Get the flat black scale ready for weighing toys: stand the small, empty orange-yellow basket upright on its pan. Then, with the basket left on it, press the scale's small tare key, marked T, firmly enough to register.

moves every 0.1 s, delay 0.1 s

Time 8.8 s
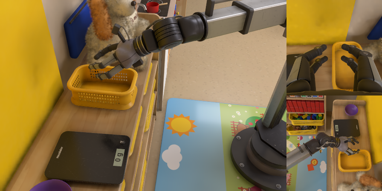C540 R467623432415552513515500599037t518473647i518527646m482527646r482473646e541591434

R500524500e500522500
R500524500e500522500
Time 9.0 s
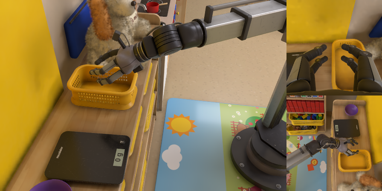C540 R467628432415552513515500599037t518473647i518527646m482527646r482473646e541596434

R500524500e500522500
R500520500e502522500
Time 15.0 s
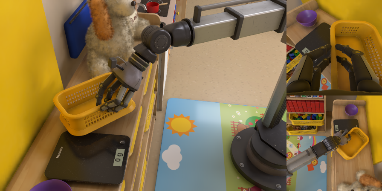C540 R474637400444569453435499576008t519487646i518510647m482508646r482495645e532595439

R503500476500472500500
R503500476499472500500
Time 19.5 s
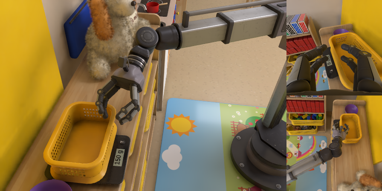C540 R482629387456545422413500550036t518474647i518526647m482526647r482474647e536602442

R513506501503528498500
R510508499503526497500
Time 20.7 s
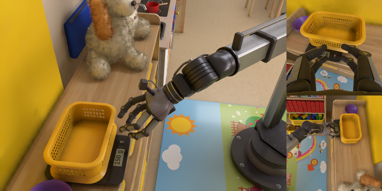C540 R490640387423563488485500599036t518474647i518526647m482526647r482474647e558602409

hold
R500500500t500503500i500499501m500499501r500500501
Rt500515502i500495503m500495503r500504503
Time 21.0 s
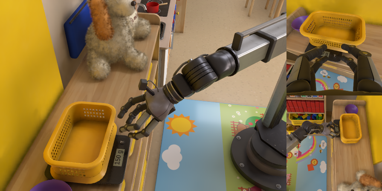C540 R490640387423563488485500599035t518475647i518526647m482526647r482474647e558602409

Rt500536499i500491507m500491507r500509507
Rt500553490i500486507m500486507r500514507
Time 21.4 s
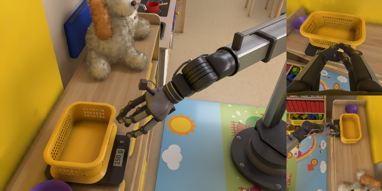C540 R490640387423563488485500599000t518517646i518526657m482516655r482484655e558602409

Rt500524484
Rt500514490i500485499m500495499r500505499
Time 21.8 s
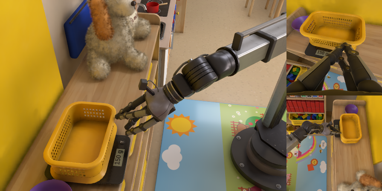C540 R490640387423563488485500599000t517519646i518528657m482507654r482492654e558602409

Rt486485500i500481459m500500462r500499461
Rt487481501i500486457m500505460r500499461
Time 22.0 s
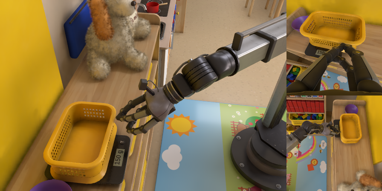C540 R490640387423563488485500599000t507514645i518517643m482506637r482494636e558602409

Rt494486501r500496475
Rt496492500i500503487m500501487r500496488
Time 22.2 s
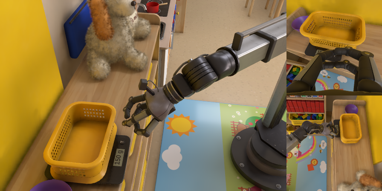C540 R490640387423563488485500599000t502501646i518509614m482509613r482493612e558602409

Ri500504495m500502499
Rt499499500m500502499
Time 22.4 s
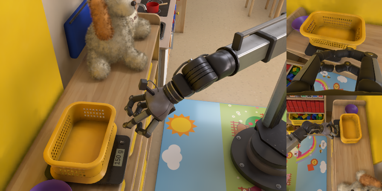C540 R490640387423563488485500599000t500498646i518511610m482509609r482490609e558602409

R500502500i500501499m500502499r500499499
R500509500e500508500
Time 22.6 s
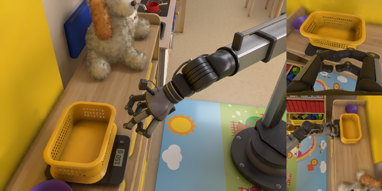C540 R490641387423563488485500599000t500499646i518512609m482511609r482489609e558602409

R500517500t500501500e500517500
R500523500t500501501i500499499e499522499
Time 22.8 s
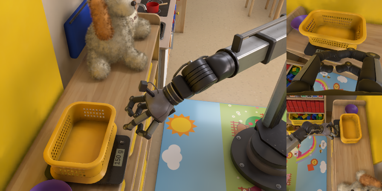C540 R490645387423563488485500599000t500499646i518512609m482511608r482489608e558605409

R500523500e500523499
R500520500e500520499
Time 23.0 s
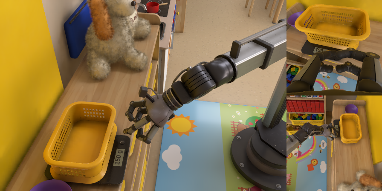C540 R490649387423563488485500599000t500500647i518512609m482511608r482489608e558611409

R500512500e500512499
hold
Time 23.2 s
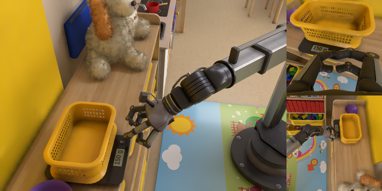C540 R490652387423563488485500599000t500500647i518511608m482511608r482489608e558614409

hold
hold
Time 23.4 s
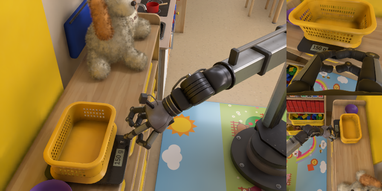C540 R490652387423563488485500599000t500500647i518511608m482511608r482489608e558614409

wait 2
R498502500500500499500
R496503499500500498500
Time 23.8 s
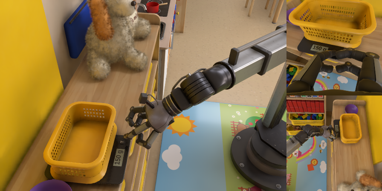C540 R490652387423563488485500599000t500500647i518511608m482511608r482489608e557614409

R495504499500500498500
R496504499501500498500
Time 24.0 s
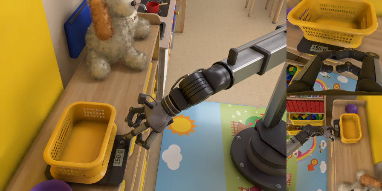C540 R489653387424564488485500599000t500500647i518511608m482511608r482489608e556614409

R495504500501500498500
R495504500500500498500
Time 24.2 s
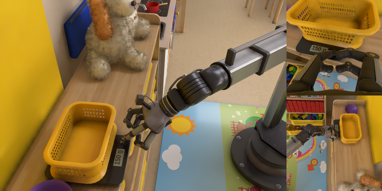C540 R489654387425565489485500599000t500500647i518511608m482511608r482489608e554614408

R497504500500500498500
R498503499500500498500
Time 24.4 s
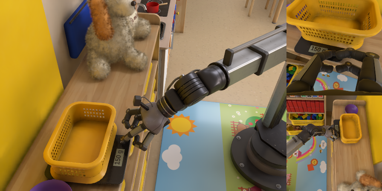C540 R487655387426567489485500599000t500500647i518511608m482511608r482489608e553614408

R499503500500500498500
R499503500500500498500
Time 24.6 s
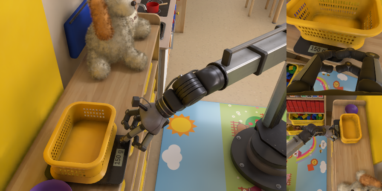C540 R487655387427568489485500599000t500500647i518511608m482511608r482489608e552614408

R500502500
R500502500500500499500
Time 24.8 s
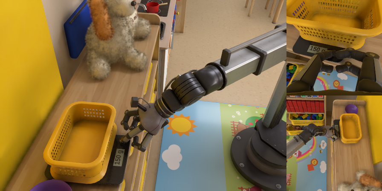C540 R487656387428569489485500599000t500500647i518511608m482511608r482489608e552614408

R500503500501500498500
R500503500
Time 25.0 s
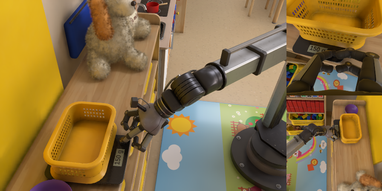C540 R487656387429569489485500599000t501500647i518511608m482511608r482489608e551614408

R500500500500500500500
Rt498499500
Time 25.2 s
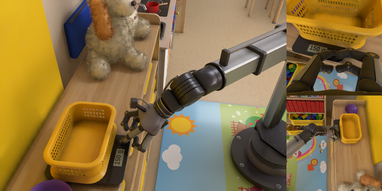C540 R487656387429570489485500599000t501501647i518511608m482511608r482489608e551614408

hold
hold
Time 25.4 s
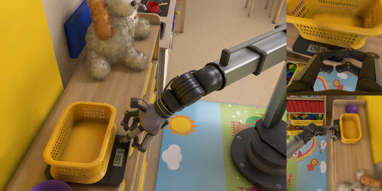C540 R487656387429569489485500599000t501500647i518511608m482511608r482489608e551614408

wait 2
R500497500500500502500
R501492500499500505500
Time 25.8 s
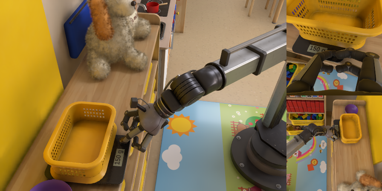C540 R487656387428568489485500599000t500500647i518511608m482511608r482489608e552614408

R506488501499500508500
R512485502499500509500
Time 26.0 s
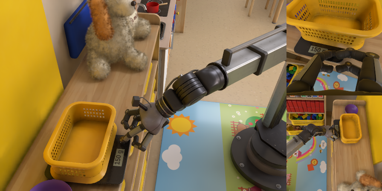C540 R488653387424564488485500599000t499500647i518511608m482511608r482489608e555614409

R520483503499500510500t501500500
R527482504498500510500
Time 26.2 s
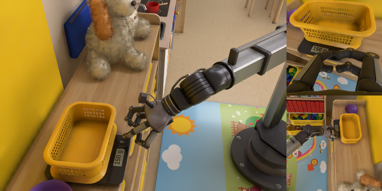C540 R493649388419557488485500599000t500500647i518511608m482511608r482489608e561614410

R532483504498500510500
R534484504499500509500
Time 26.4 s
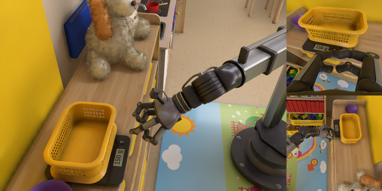C540 R499646389416552487485500599000t500500647i518511608m482511608r482489608e570614412

R531487504499500507500
R529489504499500506500
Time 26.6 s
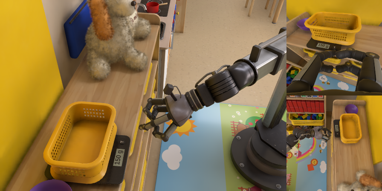C540 R505643390413548486485500599000t500500647i518511608m482511608r482489608e578614414

R521493503500500504500
R513496502500500502500
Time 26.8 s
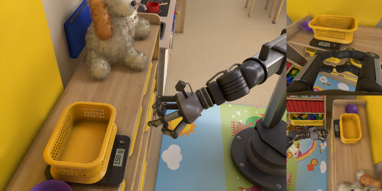C540 R511641390411544486485500599000t500500647i518511608m482511608r482489608e584614415

R506498501
hold
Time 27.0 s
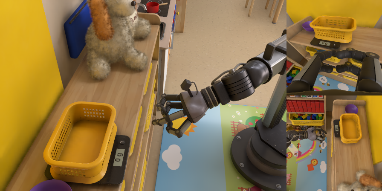C540 R512640391411544486485500599000t500500647i518511608m482511608r482489608e585614415

R500500500500500500500
hold
hold
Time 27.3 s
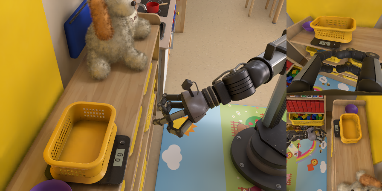C540 R512640391411544486485500599000t500500647i518511608m482511608r482489608e586614415

Rt502489504i500503511m500503511r500496511
Rt507468508i500520531m500520531r500480531
Rt512447505i500546538m500546538r500454538
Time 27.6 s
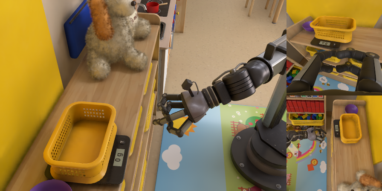C540 R512640391411544486485500599003t502494649i518513615m482513615r482487615e586614416

Rt514444497i500555525m500556525r500444525
Rt510463495i500540509m500540509r500460509
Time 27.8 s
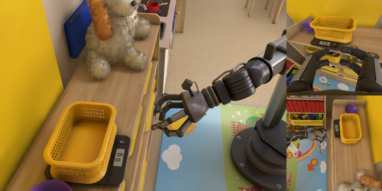C540 R512641391411544486485500599067t509459655i518541645m482541645r482459645e586614416

Rt505481495
Rt503489496i500509498m500509498r500492498
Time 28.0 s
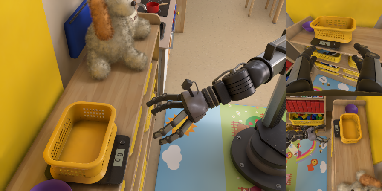C540 R512640391411544486485500599118t516434650i518568648m482568648r482432648e586614416

Ri500505499m500505499
hold
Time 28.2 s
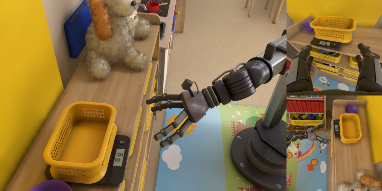C540 R512641391411544486485500599126t517428648i518572647m482572647r482429647e586614416

Rr500498500
hold
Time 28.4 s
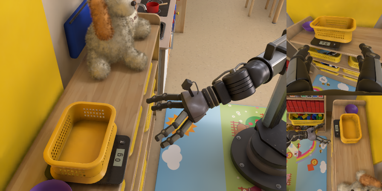C540 R512641391411544486485500599126t518426647i518574647m482574647r482427646e586614416

hold
hold
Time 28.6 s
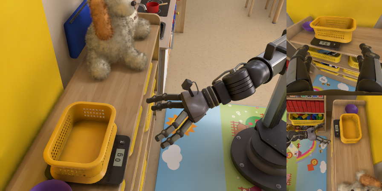C540 R512641391411544486485500599126t518426647i518574647m482574647r482426647e586614416

hold
hold
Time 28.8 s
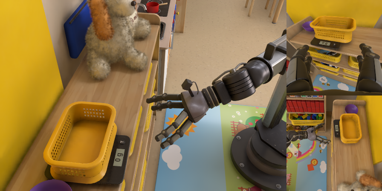C540 R512641391411544486485500599126t518426647i518574647m482574647r482426647e586614416

hold
hold
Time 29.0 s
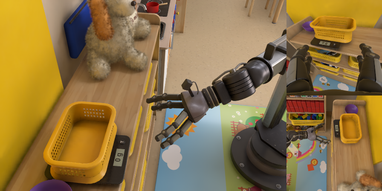C540 R512641391411544486485500599126t518426647i518574647m482574647r482426647e586614416

hold
hold
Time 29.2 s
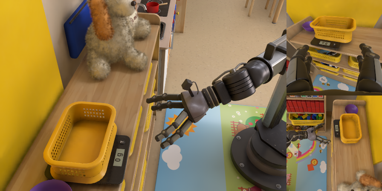C540 R512641391411544486485500599126t518426647i518574647m482574647r482426647e586614416

done
